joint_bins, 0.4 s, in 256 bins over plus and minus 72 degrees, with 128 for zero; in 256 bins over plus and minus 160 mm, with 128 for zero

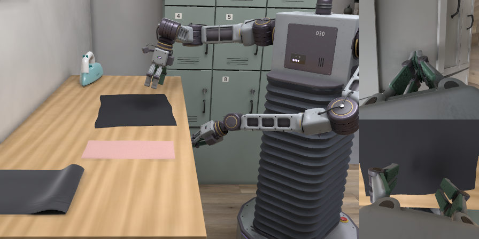R joints 66 72 -58 107 71 -96 -90, 568 -443 987, 19 -18 -96, -86 -51 -8, 96. L joints 51 4 -90 78 -143 25 -40, 493 -304 736, 28 -78 -56, -66 27 -70, 0. Torso joints 305. Camera 1660 709 1379, -70 -64 -33, -68 73 2

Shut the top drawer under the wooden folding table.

132 124 126 115 121 133 89 219 131 123 127 120 134 125 125 0 128
